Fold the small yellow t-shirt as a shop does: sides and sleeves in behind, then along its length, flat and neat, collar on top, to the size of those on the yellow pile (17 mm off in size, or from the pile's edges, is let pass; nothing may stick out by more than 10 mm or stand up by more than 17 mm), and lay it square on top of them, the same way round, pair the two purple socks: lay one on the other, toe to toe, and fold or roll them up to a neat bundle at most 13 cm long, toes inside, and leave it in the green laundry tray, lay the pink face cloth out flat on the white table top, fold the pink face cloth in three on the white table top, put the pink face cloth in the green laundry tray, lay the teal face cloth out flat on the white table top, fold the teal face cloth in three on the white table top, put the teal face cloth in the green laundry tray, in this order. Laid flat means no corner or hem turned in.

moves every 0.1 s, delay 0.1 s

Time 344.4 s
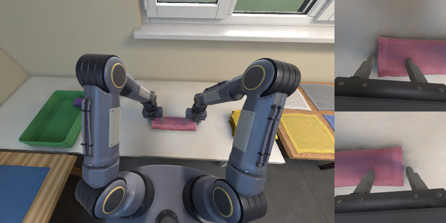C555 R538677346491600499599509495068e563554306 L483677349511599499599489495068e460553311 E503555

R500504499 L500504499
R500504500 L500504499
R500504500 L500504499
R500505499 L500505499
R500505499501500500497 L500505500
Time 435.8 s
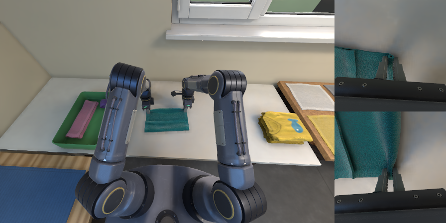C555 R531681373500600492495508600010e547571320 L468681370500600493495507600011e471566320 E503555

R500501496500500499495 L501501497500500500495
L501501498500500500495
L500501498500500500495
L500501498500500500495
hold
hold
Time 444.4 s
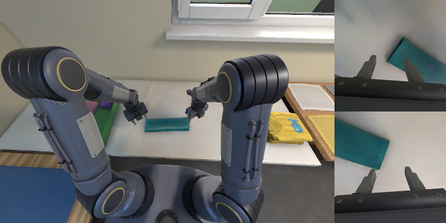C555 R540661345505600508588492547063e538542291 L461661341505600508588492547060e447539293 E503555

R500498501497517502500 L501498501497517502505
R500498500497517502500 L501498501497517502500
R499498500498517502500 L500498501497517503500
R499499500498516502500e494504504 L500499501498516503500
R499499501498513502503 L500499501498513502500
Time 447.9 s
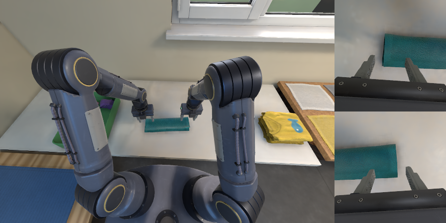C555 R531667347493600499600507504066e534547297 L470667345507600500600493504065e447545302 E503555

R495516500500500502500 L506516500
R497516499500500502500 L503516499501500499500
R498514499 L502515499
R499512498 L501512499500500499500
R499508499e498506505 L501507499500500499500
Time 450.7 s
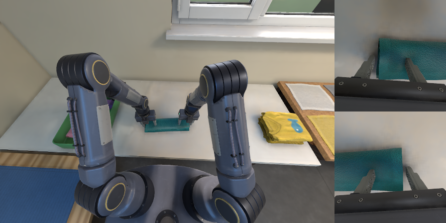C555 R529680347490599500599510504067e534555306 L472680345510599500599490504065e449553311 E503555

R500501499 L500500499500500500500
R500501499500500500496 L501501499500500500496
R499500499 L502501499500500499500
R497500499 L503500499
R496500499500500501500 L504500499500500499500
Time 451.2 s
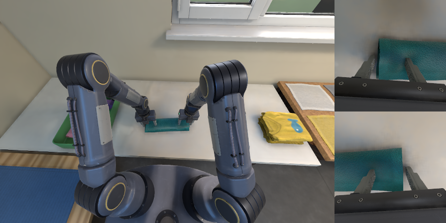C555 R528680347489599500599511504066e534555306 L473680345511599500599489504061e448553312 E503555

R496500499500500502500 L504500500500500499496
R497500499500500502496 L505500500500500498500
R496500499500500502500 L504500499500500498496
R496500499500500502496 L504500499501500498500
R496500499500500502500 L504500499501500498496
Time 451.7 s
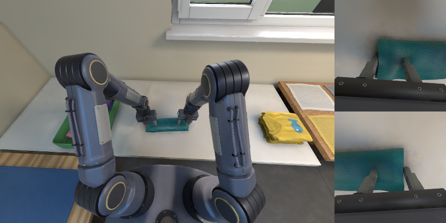C555 R526680347486599500599514504054e536555306 L475680345514599500599486504053e447553312 E503555

R496500499500500503496 L504500499500500498500
R496500499500500503500 L504501500500500497496
R497500499500500503496 L504500500500500496500
R496500499500500504500 L504500500500500496496
R496501499500500505496 L505501499500500495500
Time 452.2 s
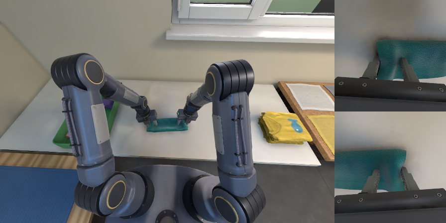C555 R524680347481598500598519504046e539555307 L477680345520598501598480504041e444554312 E503555

R497500499500500505500 L504500499501500495496
R497500499500500504496 L505501499
L504500500500500498496
R498500499500500500496
L501500499500500500496
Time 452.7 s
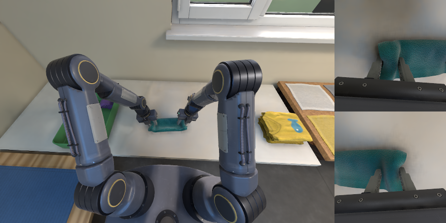C555 R523680347475597499597525504034e543555308 L478680345525597501597475504034e440555313 E503555

R499499500500500500496
R500500500 L500500499500500500496
R501500499501500500496 L500500499
L500501499500500500496
R500500499500500500496
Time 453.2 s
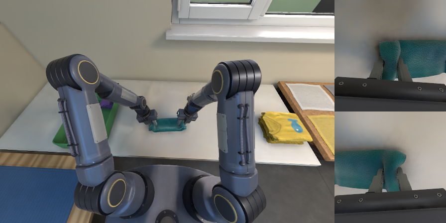C555 R523680347476597500597524504028e543555308 L478680345525597501597475504025e440555313 E503555

L500501499500500500496
R500501499500500500496
L499501499500500500496
R500501499500500500496
hold
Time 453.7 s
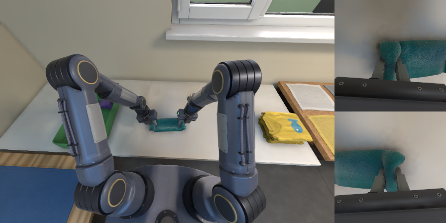C555 R522680347475597500597525504019e543555308 L478680345526597501596474504021e439556313 E503555

R500501499500500500496
R500500499 L499500499500500501496
R500498499500500500496 L499498498
R500495499 L500494498
R500490499500500499496 L500489498500500502496
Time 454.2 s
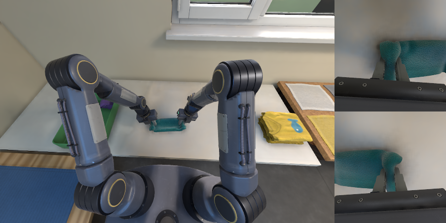C555 R522679347475597500597525504016e543555308 L478680345526597501597474505019e439555313 E503555

R499486499 L500485499500500502506
R499482499499500500496 L501481499
R500480500499499500500 L501480499500500501506
R501479501 L501479499
R500479501500499499500 L501479499500499501500
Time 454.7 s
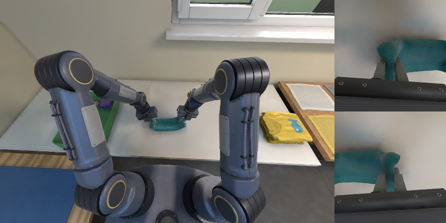C555 R522671347476597498597524505014e543551303 L479671345523597501597477505017e440550308 E503555

R500480501500499499500 L500479499500498501500
R500479501500498499500 L500479500
R500479502500498499500 L501479500500499501500
R500479502 L501479500500499501500
R500480502500499499500 L501480500500498501500
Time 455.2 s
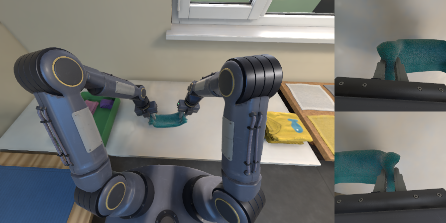C555 R522660348477597498597523507014e542546297 L479660345522598502597478507017e440544300 E503555

R500480502501498499500 L501480500
R500479503 L501479500500498501500
R500480503500498499500 L500479501
R500482503 L500482500500499501500
R500484503 L500485500
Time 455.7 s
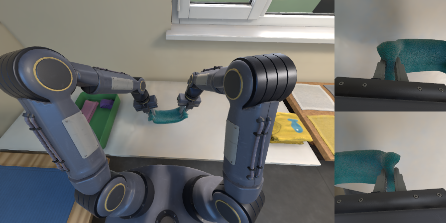C555 R522650350479598498597521510014e543542292 L479650346521598502597479510017e440540294 E503555

R501487502500499500500 L501488500500499501500
R501491501 L501491500
hold
R500498499
hold
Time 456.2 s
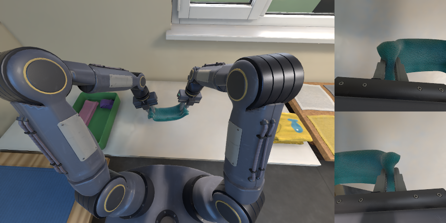C555 R522645351479598497597521511014e543541290 L479645346520598502597480511017e440538291 E503555

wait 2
L500499499 B500500503
B500500511
B500500521
B500501532
B501501541
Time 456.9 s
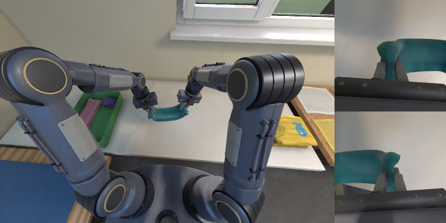C555 R522645351479598497597521511014e544541290 L479645346519598502597480511017e440538291 E503555

B501501550
B501501558
B500502565
L500499498500500500506 B500502571
B501502575
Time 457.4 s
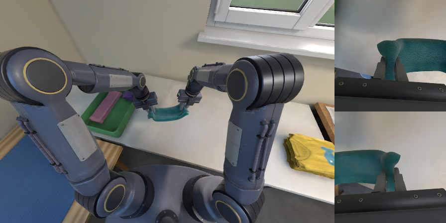C555 R522645351479598497597521511014e545541289 L479645346520598502597480511017e441538292 E503555

L500499499 B501501580
B501501582
B500502583
B501502584
B501502582
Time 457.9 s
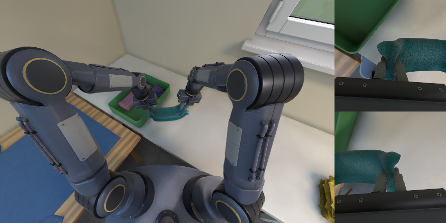C555 R522645351479598497597521511014e545541289 L479645346519598502597480511016e441538292 E503555

B501501578
B500501574
L500500499500500500506 B500501569
R501499499500500500506 B501502565
L500499499 B501502556
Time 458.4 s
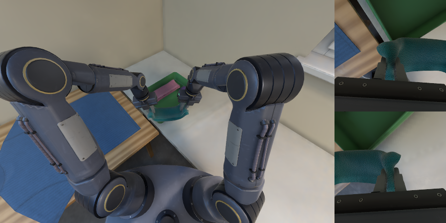C555 R522645351479598497597521511014e545541289 L479646346520598502597480511015e441538292 E503555

B501501546
L501499499500499500506 B500500538
B500500530
B500501519
B500501508
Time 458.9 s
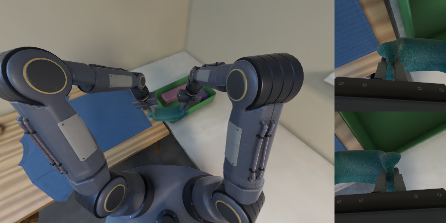C555 R522645351479598497597521511013e544541290 L479645346520598502597480511014e440538291 E503555

hold
hold
hold
R503499503500499500500 L502499501500499500500
R505499507501498499500 L504499504500498501500
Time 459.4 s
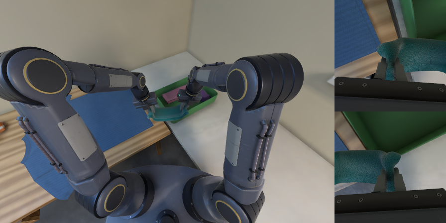C555 R522645351479598497597521511013e543541291 L479645346520598502597480511014e439538291 E503555

R508500513501496499500 L508499507501496501500
R511500517501495499500 L512499510501495501500
R513499522502493499500 L515499512501494502500
R514499524502493498500 L516499514501493503500
R515499525502493498500 L517499514501492502500
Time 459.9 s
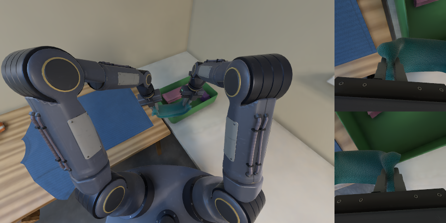C555 R527645360481598497596519520013e544544295 L485645351517598504597482519014e444539293 E503555

R515500525502493498500 L518499514501492502500
R516499525502492498500 L518500514501492502500
R515499524502492498500 L518499514501493502500
R515500524503493498500 L518499513501493502500
R515501523503493498500 L519501513500493503500
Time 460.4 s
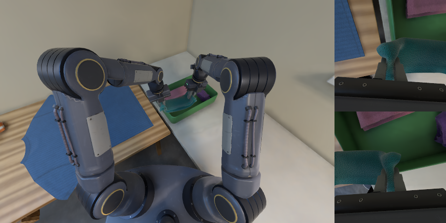C555 R535645373485599498593515533013e546551304 L494645359513599508594486532014e454542298 E503555

R515503523503493497500 L519503514500493504500
R515506523502493497500 L519506514499493504500
R515509523502493496500 L520508513499493504500
R515510522503493496500 L520510513499493503500
R514510520503494497500 L518510512500493503500
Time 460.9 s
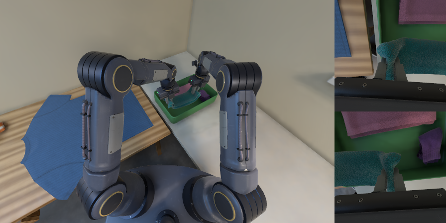C555 R543649386491600500589508545013e548559312 L504648366505600507590493544014e466548303 E503555

R512509517502495498500 L515510510500494503500
R509507513502496498500 L512508507500496502500
R506505509502497498500 L508505505500497501500
R503502504 L504502502
hold
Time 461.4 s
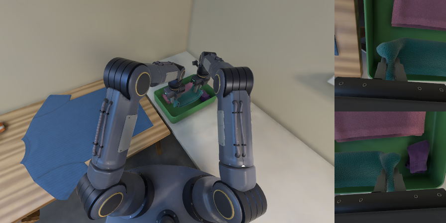C555 R548653393494600503586503552013e549567317 L511653371501600507586496551014e476554308 E503555

L499499499500500500500
hold
hold
L500499499
hold
R499499499
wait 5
R499501499 L499502499
R499504499 L499504500
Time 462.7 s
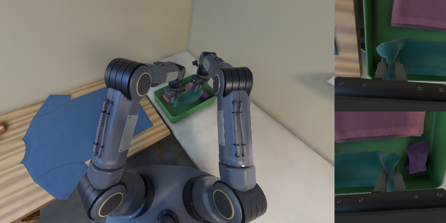C555 R548653394494600503586503551013e549567318 L511653371501600507586496551014e476555308 E503555

R499508499 L499508500499500500500
R500511500 L499511500
R499514500500500499500 L499514500
R499515500 L499515500
R499515500e494512507 L499516500500499501500
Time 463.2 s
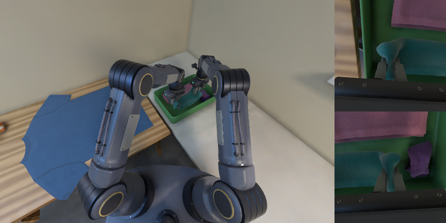C555 R548659394495600503586503551013e549569319 L511658372501600506586497551014e477557310 E503555

R499515501e495512507 L499515500
R498515501500499499500 L499515500499500500500
R499516500 L498516500
R499516500 L498516500
R500515500 L499516500
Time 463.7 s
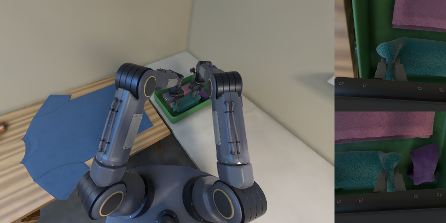C555 R548667395496600502585502552013e547574322 L510667372500600505586497551014e479562313 E503555

R499514500500500499500 L500514500
R499512500 L499512500
R499509500 L499509500
R500506500 L499506500
L500502499499499501500
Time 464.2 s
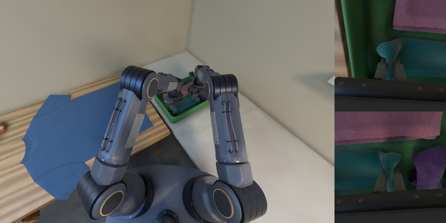C555 R547674395497600502586502552013e546579324 L510674373500600505586498551014e480566316 E503555

hold
R499499498 L500499499500500500500
hold
hold
hold
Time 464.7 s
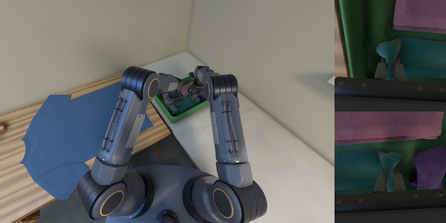C555 R547674395497600502586502552013e546579324 L510674373500600504586498551014e480567316 E503555

hold
L499499499
L498499499
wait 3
R502499500500500500513 L498499498500500500512
R503498501500500500527 L496498497500500500526
R503497501 L496497497
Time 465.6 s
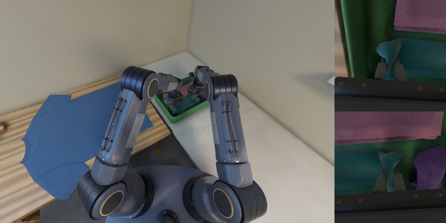C555 R548674395497600502586502552013e547579324 L510674372500600504586498551014e480566316 E503555

R503497501500500500533 L496497497500500500526
R502496501 L498496498
R500495500 L499495499
R499492499 L500492499
R500490498 L500490499
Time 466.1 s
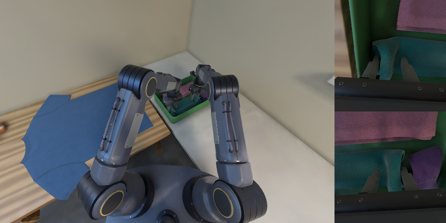C555 R549673396496600502586502552046e548580324 L508673372500600504586498551046e479565316 E503555

R500488498 L500488499
R499487499 L499487499
R499486499 L499486499
R500485499 L500486499
R500490499 L500491499
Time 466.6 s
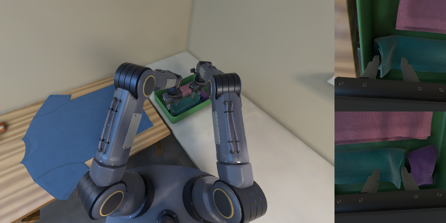C555 R549667396496600502586502552046e548577323 L508667372500600504586498551046e478562314 E503555

hold
hold
hold
L500499499
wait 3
R500493499 L500493499
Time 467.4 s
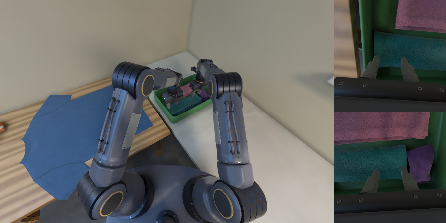C555 R549665396496600502586502552046e548576322 L508665372500600504586498551046e477561313 E503555

R500486499500500500503 L500486498500500500503
R500477498 L500477498
R500471497500500500506 L500472497500500500506
R501469496500502499500 L500470498500502500500
R502472495500504499503 L499473497500504500509
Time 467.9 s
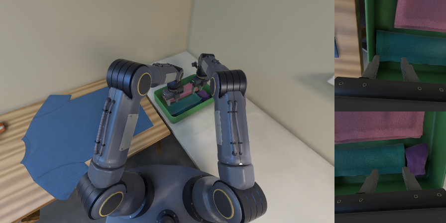C555 R549655396496600502586502551052e548572320 L509655371500600504586498551052e476557310 E503555

R503475493500506500500 L496475497500506500500
R505477490500507500503 L493477496499507500500
R507478487499508500500 L490478495499508500500
R509478485499509499503 L486478494500508500506
R511479482500509499500 L483480491500508501500
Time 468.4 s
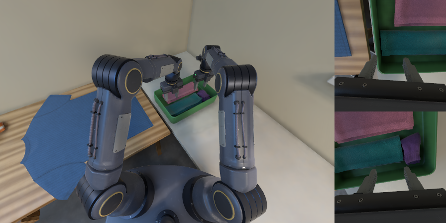C555 R552643391497600502591502541061e549563315 L506643370500600503591498540061e471551306 E503555

R512480479500508500503 L480481490499508501503
R514481476499508500500 L477482489499509500500
R517482473499508500503e503480481 L473482489499509500503
R518483471499508499500 L470483487499508500500
R519484468500508499503 L468484486500508500503
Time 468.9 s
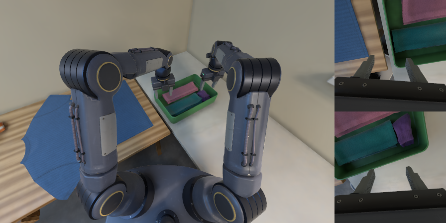C555 R559633380498600502596502526067e551552306 L494633365500600502597499526067e461544300 E503555

R522485465500509499500 L463485485500508500500
R524486462499509500504 L460487484499508501503
R525488460499508500500 L458489483499508501500
R527490458499508499503 L456490482499509500503
R528492455499508499500 L452491481499509500500
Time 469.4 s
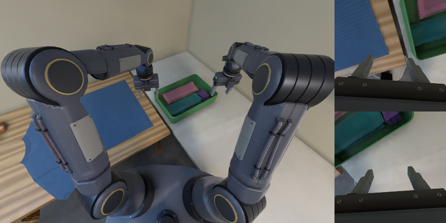C555 R572627361499600501599501511077e556540291 L474627357500600501599500511077e447538291 E503555

R528493454499508500500 L451493481499508500503
R528495456500508500500 L453495482500507501500
R526496460499507499503 L458496483500506501500
R520498469499505499500 L467498487500505500500
R513499479499503500500 L476499491499503500500
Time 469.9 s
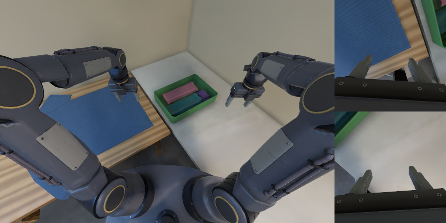C555 R586624340500600500600500498080e565533272 L451624349500600501600500498079e434534279 E503555

R507500489500502500500 L488500495
L496500498500501501500
R500499498
L500499499500500500500
hold
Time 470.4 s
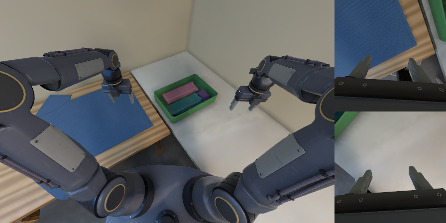C555 R588624336500600500600500495080e568532267 L446624347500600500600500495079e431534276 E503555

hold
hold
hold
hold
hold
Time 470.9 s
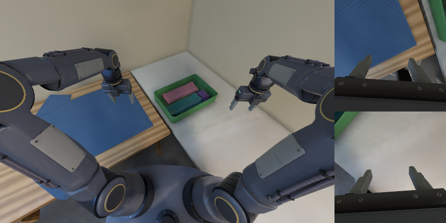C555 R588624336500600500600500495080e568532267 L446624347500600500600500496079e431534276 E503555

hold
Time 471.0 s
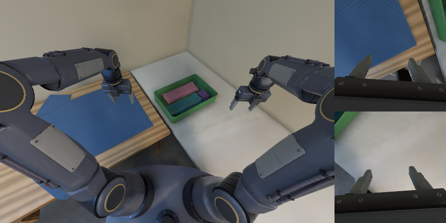C555 R588624336500600500600500495080e568532267 L446624347500600500600500496079e432534277 E503555

hold
hold
hold
hold
hold
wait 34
done
